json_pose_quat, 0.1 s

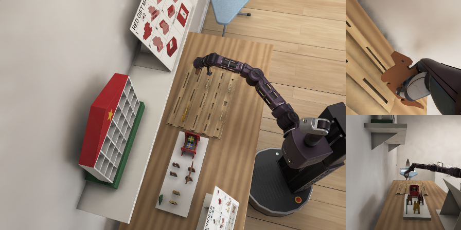R 402 -720 123, -15 -21 -97, 83 -56 0, 2, tips 12 31 104, 17 46 106, 4 45 104, -10 58 103, -23 59 92. Base. Camera 741 342 1794, -4 -43 -90, -96 27 -8
{"arm": {"position": [0.402, -0.720, 0.123], "rotation": [0.061, 0.874, 0.467, -0.116], "gripper": 0.002, "thumb": [0.012, 0.031, 0.104], "index": [0.017, 0.046, 0.106], "middle": [0.004, 0.045, 0.104], "ring": [-0.010, 0.058, 0.103], "little": [-0.023, 0.059, 0.092]}, "base": [0.000, 0.000, 0.000]}

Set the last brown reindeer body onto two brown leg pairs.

{"arm": {"position": [0.402, -0.721, 0.123], "gripper": 0.000, "thumb": [0.012, 0.041, 0.101], "index": [0.017, 0.041, 0.104], "middle": [0.004, 0.041, 0.102], "ring": [-0.010, 0.059, 0.103], "little": [-0.023, 0.060, 0.092]}, "base": [0.002, 0.003, 0.000]}
